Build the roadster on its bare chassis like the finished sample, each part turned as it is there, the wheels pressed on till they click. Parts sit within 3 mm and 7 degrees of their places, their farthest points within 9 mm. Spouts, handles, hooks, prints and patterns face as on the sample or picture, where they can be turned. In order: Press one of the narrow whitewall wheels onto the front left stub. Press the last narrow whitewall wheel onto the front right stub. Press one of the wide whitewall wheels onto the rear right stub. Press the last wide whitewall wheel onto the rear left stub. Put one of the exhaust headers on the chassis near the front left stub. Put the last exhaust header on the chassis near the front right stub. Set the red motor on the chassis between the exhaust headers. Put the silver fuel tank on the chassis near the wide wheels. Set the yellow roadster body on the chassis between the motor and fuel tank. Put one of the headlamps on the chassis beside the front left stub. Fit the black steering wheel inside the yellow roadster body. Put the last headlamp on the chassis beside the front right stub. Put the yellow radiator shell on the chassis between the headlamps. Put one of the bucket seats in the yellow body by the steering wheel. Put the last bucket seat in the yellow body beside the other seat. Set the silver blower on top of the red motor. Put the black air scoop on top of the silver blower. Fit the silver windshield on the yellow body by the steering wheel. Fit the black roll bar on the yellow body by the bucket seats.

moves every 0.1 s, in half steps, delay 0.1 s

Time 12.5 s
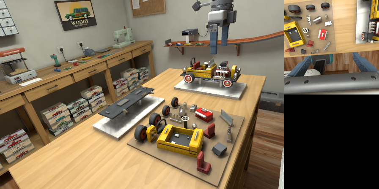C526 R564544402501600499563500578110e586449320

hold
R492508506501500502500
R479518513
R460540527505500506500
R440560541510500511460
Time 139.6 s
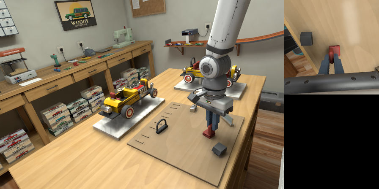C526 R546604369501600499446501584011e565459340

R428428534500528500500
R404426546500540500500
R395434550500548500500
R388442554498552501500
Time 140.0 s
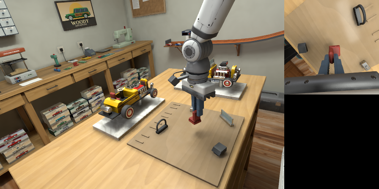C526 R530588377501600500467501594011e564456333

R387446555498552501500
R385450556501552502500
R385456556501550502500
R383460557500550500500
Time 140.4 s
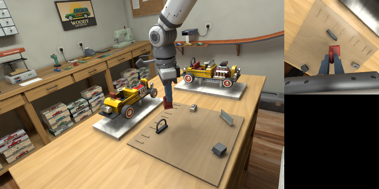C526 R509579387501600499499501600011e558459336

R384464558500552500500
R381470558501554502500
R381478558501554502500
R383492557501550502500
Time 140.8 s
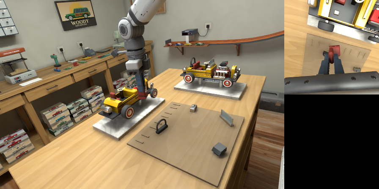C526 R485571399501600499536500593011e545469344

R392508552501544502500
R424522536501528502500
R459528521501512502500
R487518509
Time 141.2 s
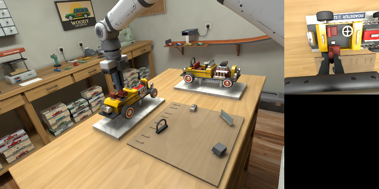C526 R464572409501600499562500578011e531485352

R497506504
hold
hold
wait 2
R500514500
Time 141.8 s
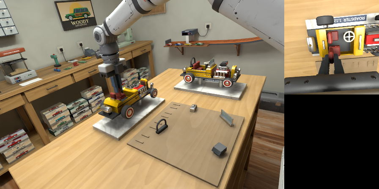C526 R462575410501600499563500577011e529487353

R500526500
R502532499
R500526500502500499500
R502522499
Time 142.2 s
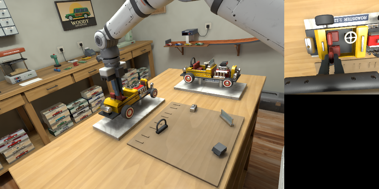C526 R462579410501600499563500578011e528489354

R499520498
R500516500
R500516500
R502512499
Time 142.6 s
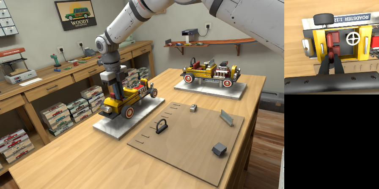C526 R462583410501600500563499578011e527490355

hold
hold
R500506500
R500502500499500498510
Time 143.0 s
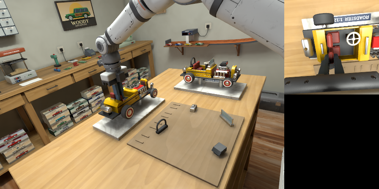C526 R462583410501600500563499578011e528490355

R502500499500500500509
hold
hold
hold
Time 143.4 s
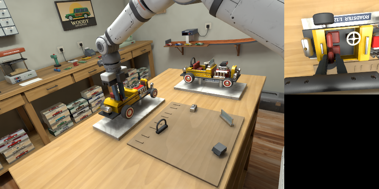C526 R462584410501600500563499578020e528490354

hold
hold
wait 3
R500486500
R500472500
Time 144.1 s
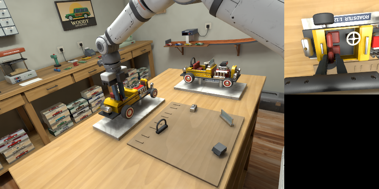C526 R462583410501600500563499578020e528490354

R500460500
R507456501
R530448503
R560448503500498500536
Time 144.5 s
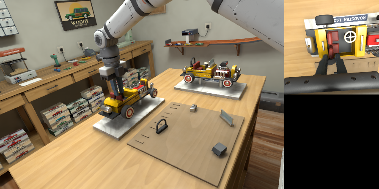C526 R462576410501600500563499578020e529487353

R595466506498494501500
R618494508498494501500
R628518509499494498500
R628530509499494498500
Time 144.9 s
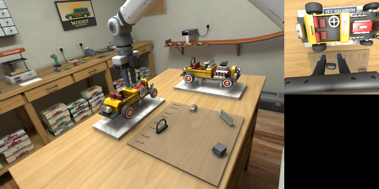C526 R480570412500600500561500579033e541476351

R625538509500494500500
R623546508500494500500
R620552507499494498500
R616560509499494498500
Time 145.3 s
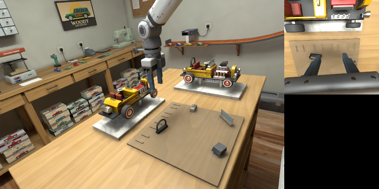C526 R506578413500600499557501582056e553468351

R615564510502494499500
R612570509502494499500
R599576506
R584580507499496498500
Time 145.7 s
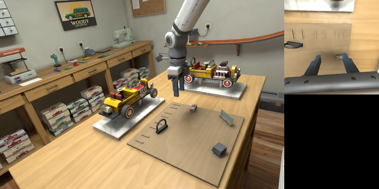C526 R530591414500600499553501585056e562468355

R554568504
R528548502
R509524500
hold
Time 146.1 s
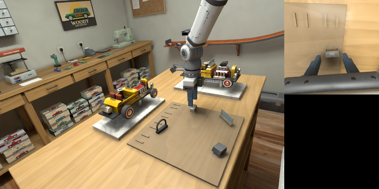C526 R542605415500600499552501586056e565473363

hold
hold
R500510500
R500522500500502500500
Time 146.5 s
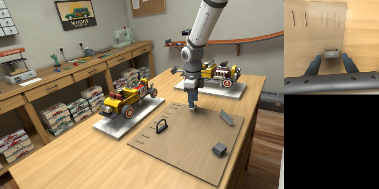C526 R543606415501600499552501585056e564473364

R499528498
R498526501
R500522500
R500516500
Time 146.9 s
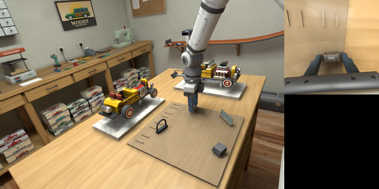C526 R543611415501600499553501585056e563476366

R500508500
hold
hold
R500500500500500500460
R500500500500500500460
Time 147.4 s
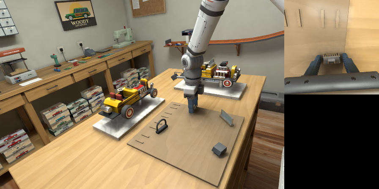C526 R543613415501600499553501585056e563477367

R500500500500500500460
R502498499500500500460
R502498499500500500460
R500500500500500500490
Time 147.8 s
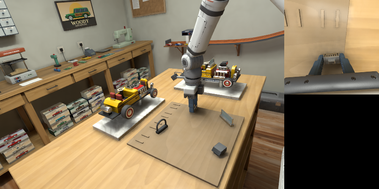C526 R543613415501600499553501585041e563477367

R500500500500500500490
R500500500500500500490
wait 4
R496482502
R487462505
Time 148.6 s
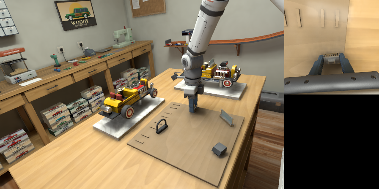C526 R543613415501600499553501585041e563477368

R464438514500502500500
R443424524
R423420534500504500500
R410424539500506500500
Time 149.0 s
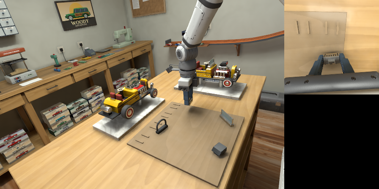C526 R536602418501600499553500585041e562473363

R402430541500506500500
R398436542501506502500
R396444543501506502500
R395450544500506500500
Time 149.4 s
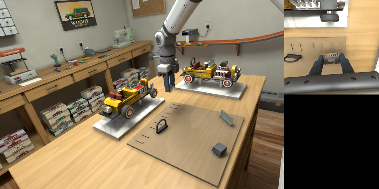C526 R516587427501600499557500582041e555475361

R391458546500506500500
R389466547501506502500
R395482546501506502500
R406502541501506502500
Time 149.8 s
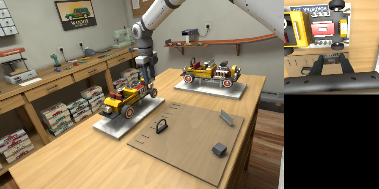C526 R494578436501600499561500579041e544486366

R436520528
R469528514
R491518504
hold
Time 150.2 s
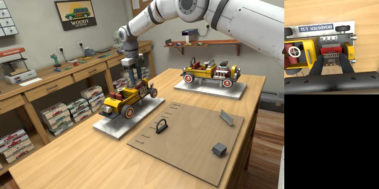C526 R480581443501600499563500578041e536501372

hold
hold
hold
hold
R500506500
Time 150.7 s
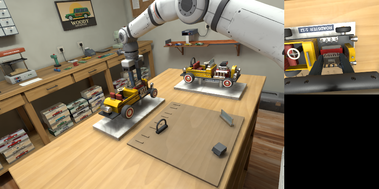C526 R480582443501600500563500578041e535502372

R500514500
R500518500
R500516500
R500516500
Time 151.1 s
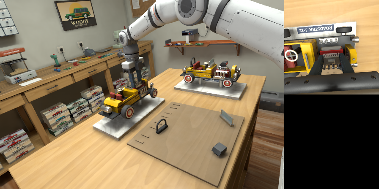C526 R480584443501600500563500578041e535503372

R502516499
R502514499
hold
hold
R502504499
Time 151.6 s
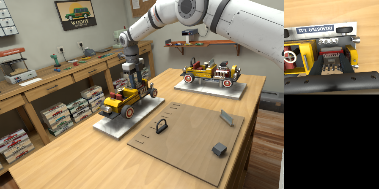C526 R480586443500600500563500578041e535503372

R502500499499500498510
R502500499500500500509
R502500499500500500500
hold
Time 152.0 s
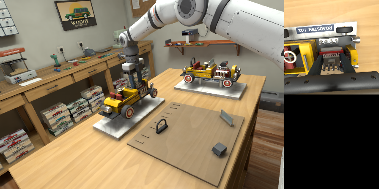C526 R480586443500600500563500578049e535503372

hold
R500498500
R500498500
hold
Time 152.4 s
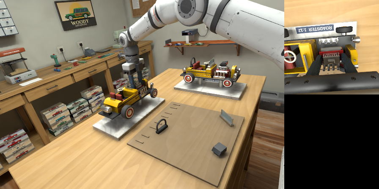C526 R480586443501600500563500578050e535503372

hold
R500486500
R500472500
R503458496
R508452489500498500500
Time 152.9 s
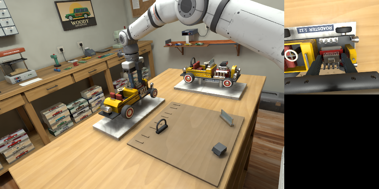C526 R480583443501600500563500578050e535502372

R526448462502490495500
R546454432504480491494
R565468407506468486500
R574486398506460481500
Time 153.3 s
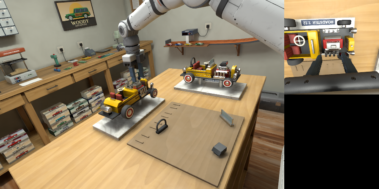C526 R485574436504600501557497582050e539490365

R577504394505458479500
R576514392503458479500
R576520392501460479500
R575524395500462478500
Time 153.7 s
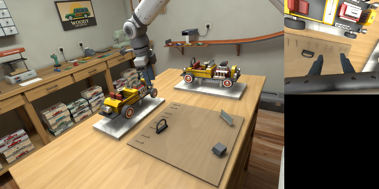C526 R500573414516598508530487595044e547471349

R575528395500464478500
R575532395498464479500
R575536395497464477500
R573538396495464478500
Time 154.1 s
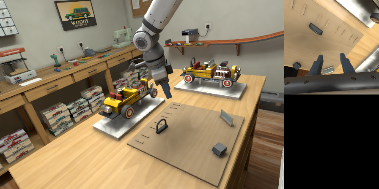C526 R515579392527595514501485599044e552462336

R571542397495466476500
R571544401495466476500
R570550402494466474500
R569554405493468477500
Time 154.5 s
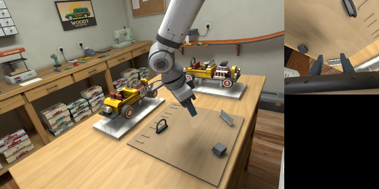C526 R531587370538590520474490596044e553458328

R563560412493474481500
R555562423493480486500
R537556448496490491500
R520544472498496496500
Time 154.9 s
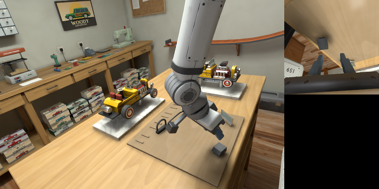C526 R544599352546585525454499589044e544461324

R506524490
hold
R500500500
hold
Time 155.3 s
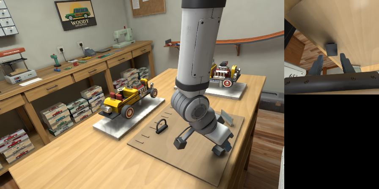C526 R546605348547585525452501588044e539465325

R500502500
R501510502
R503518505
R503526505
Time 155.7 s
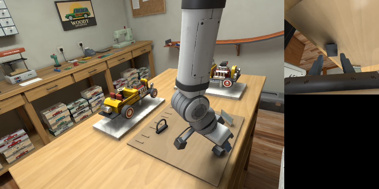C526 R546606349547585525453501588044e538465325

R501526502
R500522500
R500516500
R500508500
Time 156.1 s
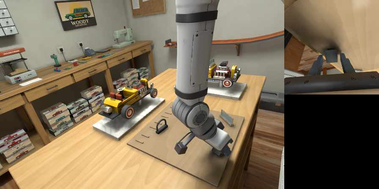C526 R547611349547585525453501588044e533469328

hold
hold
R500500500500500500460
R500500500500500500460
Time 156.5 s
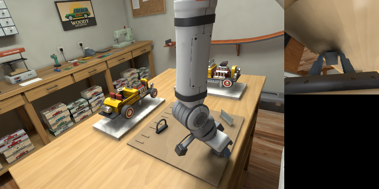C526 R547612349547585525453501588044e532470329

R500500500500500500460
R500500500500500500462
hold
hold
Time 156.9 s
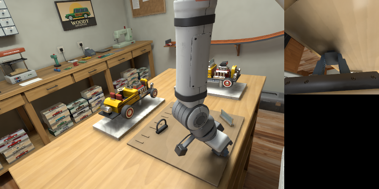C526 R547612349547585525453501588029e532470329

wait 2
R496484506
R489464514500498500500
R474446538500496500500
R457434562500494500500
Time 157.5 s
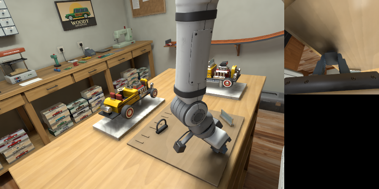C526 R546609351547585525452501588029e535468328

R443432582500492500500
R439436591500488500500
R434442596500486500500
R433446599500486500500
